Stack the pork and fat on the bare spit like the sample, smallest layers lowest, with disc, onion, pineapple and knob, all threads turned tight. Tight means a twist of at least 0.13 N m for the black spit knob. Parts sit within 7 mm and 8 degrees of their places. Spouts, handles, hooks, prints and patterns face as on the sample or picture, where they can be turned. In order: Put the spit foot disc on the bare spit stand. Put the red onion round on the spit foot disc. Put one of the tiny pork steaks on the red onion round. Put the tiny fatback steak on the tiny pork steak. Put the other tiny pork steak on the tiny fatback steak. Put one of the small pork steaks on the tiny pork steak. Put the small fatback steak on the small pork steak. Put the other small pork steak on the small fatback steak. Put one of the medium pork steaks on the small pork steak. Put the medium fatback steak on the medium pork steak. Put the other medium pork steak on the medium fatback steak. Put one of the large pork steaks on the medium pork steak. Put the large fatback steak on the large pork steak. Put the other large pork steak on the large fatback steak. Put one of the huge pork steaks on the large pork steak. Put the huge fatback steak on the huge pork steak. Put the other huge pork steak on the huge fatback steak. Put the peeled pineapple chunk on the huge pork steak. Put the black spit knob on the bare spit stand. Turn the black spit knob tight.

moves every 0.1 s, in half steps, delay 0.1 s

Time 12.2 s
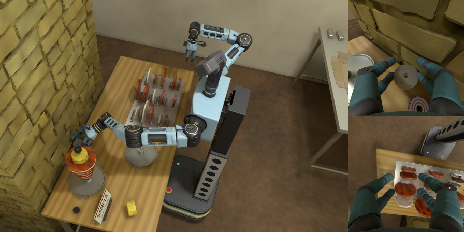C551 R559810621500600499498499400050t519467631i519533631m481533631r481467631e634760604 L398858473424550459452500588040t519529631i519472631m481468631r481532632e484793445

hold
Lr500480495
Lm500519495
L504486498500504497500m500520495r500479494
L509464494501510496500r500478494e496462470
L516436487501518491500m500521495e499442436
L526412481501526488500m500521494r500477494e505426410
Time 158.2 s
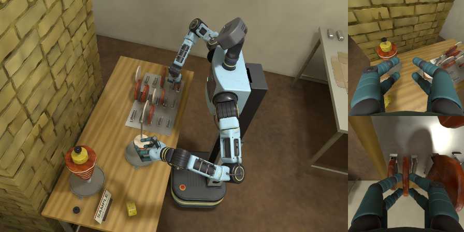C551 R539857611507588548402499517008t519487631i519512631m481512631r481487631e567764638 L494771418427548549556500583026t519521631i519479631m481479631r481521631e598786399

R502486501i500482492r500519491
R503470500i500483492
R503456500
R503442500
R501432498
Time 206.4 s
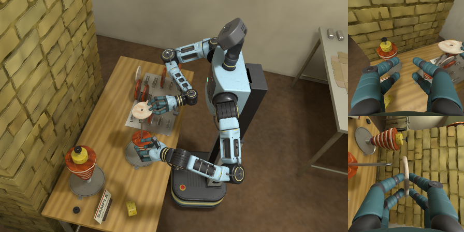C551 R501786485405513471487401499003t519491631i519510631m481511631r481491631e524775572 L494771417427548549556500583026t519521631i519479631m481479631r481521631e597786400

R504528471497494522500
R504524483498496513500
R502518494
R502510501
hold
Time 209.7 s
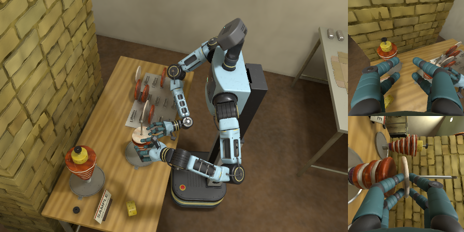C551 R501831479406508467492400498003t519491630i519510631m481511631r481491631e535791562 L494771417427548549556500583026t519521631i519479631m481479631r481521631e597786399

Rt500499500i500501500m500501500r500499500
Rt500497500i500503500m500503500r500497500
Rt500496500i500505500m500504500r500496500
hold
Rr500497500
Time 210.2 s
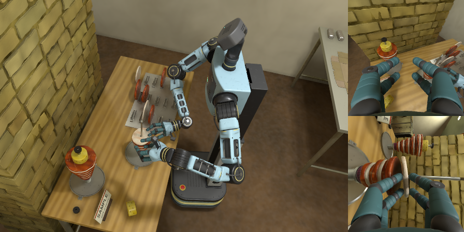C551 R501833479406513468488401496013t519486631i519515631m481515631r481488631e535791563 L494771417427548549556500583026t519521631i519479631m481479631r481521631e597786399

Ri500501500r500497500
hold
hold
Rr500497501
hold
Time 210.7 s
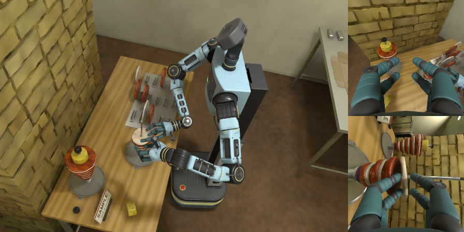C551 R501833479406513468488401496015t519485631i519516631m481516632r481486630e535791563 L494771417427548549556500583026t519521631i519479631m481479631r481521631e597786399

Rt500500499
hold
Rt500501499
Rr500499500
R506498502
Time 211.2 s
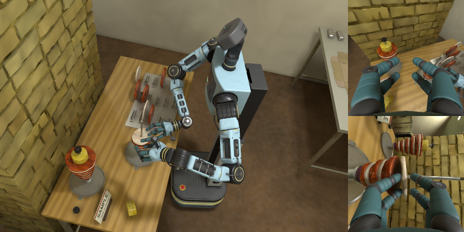C551 R501833479406513468488401496015t519485630i519516631m481516632r481485631e535791563 L494771417427548549556500583026t519521631i519479631m481479631r481521631e597786399

R514498505
R527496510
R544494517r500501500
R552494530504500501500t500498501i500503500m500503500r500497500
R552498544510500500500t500497501e497500525
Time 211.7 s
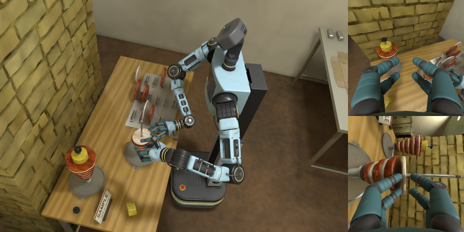C551 R506833480406513467488401496015t519485630i519516631m481516632r481483631e536792564 L493771417427548549556500583026t519521631i519479631m481479631r481521631e597786399

R541504563520500497500r500498500e491492537
R531512578531498495500e491496557
R520518593539498493500e496498578
R514522605547496492500e504500598
R510522617554494489500
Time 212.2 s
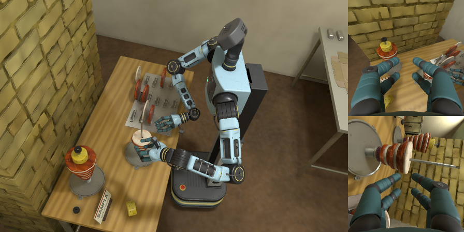C551 R514835495407522469485404477020t519482631i519519631m481518632r481481631e535792574 L494771417427548549556500583026t519521631i519479631m481479631r481521631e597786399

R509524626561490487500e503476610
R507524632566486486500e503462613
R504524636570482484500e505448611
R505522638574478482500e518444616
R508522638577474478500e538444623
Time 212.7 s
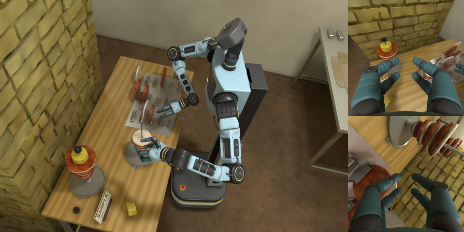C551 R515841525415547477481431430020t519482631i519519631m481518632r481481631e536783602 L494771417427548549556500583026t519521631i519479631m481479631r481521631e597786400

R511520637576470476500e560446626
R512518639576464473500e575442622
R515516638574460472500e587438616
R521516637571456469500e596436603
R523512637568452467500e602432587
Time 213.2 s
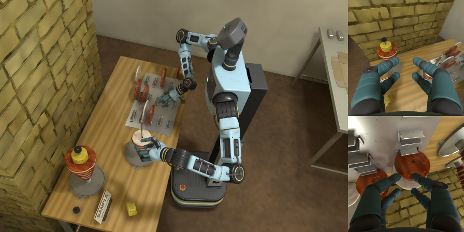C551 R518846552430570489493477403020t519482631i519519631m481518632r481481631e548773624 L494771418427548549556500583026t519521631i519479631m481479631r481521631e597786400

R526510636564448465500e603430573
R530508634561446462500e603434558
R533506634556442459500e605444542
R536504633552440458500
R540502631546438456500
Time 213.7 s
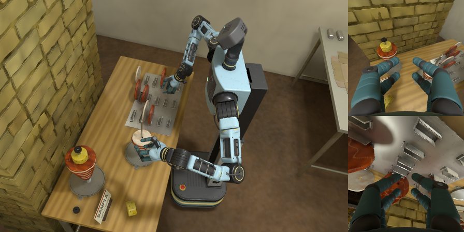C551 R525848584457590503538521410020t519482631i519519631m481518632r481481631e575757641 L494771418427548549556500583026t519521631i519479631m481479631r481521631e597786400

R541498629541440456500
R544498629537440455500
R545496630533442457500
R548496630527444458500
R549496628522448459500
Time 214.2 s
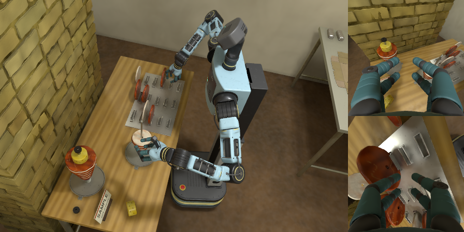C551 R533848610481597513575524439020t519482631i519519631m481518632r481481631e590750643 L494771418427548549556500583026t519521631i519479631m481479631r481521631e597786399

R550496626518454461500e547484496
R546494618515458464500
R544494607512464469500
R538494591509470474500
R532496576507476480500
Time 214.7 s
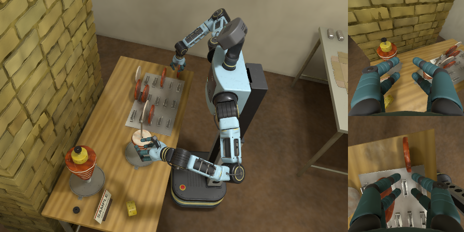C551 R544847636501598522595506468020t519482631i519519631m481518632r481481631e600746642 L494771418427548549556500583026t519521631i519479631m481479631r481521631e597786399

R521496554505484486500
R514498529
hold
hold
hold
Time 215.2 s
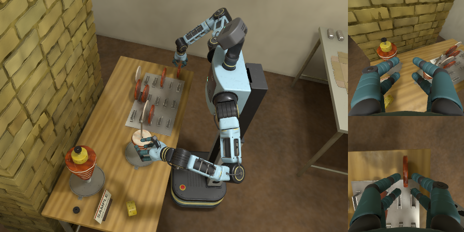C551 R547846644507597524597499477020t519482631i519519631m481518632r481481631e602745641 L494771418427548549556500583026t519521631i519479631m481479631r481521631e597786399

hold
hold
R501500498
R500500497
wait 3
R502506501
R502512501500498500500
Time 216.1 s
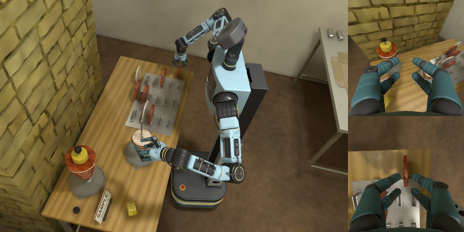C551 R547847644507597524597499477020t519482631i519519631m481518632r481481631e601745641 L494771418427548549556500583026t519521631i519479631m481479631r481521631e597786399

R502526504
R503536507499498502500
R505544511
R505544511
R505536511
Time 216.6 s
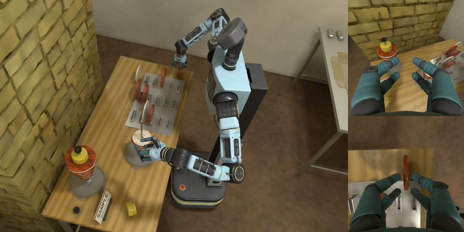C551 R547852645506597524598499478020t519482631i519519631m481518632r481481631e598746642 L494771418427548549556500583026t519521631i519479631m481479631r481521631e597786399

R504524505
R503512502
hold
hold
Rt500504501i500494500m500494500r500506500
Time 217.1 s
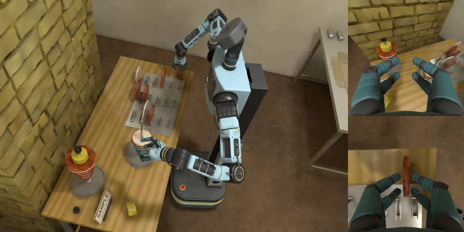C551 R548858646506597524598499478020t519482631i519519631m481518632r481481631e595748642 L494771418427548549556500583026t519521631i519479631m481479631r481521631e597786399

hold
Rt500505500i500494500m500494500r500506500
Rt500506500i500494500m500494500r500506500
Rt500506500i500497500m500498500r500501500
Rt500505498i500492497m500492497r500507497
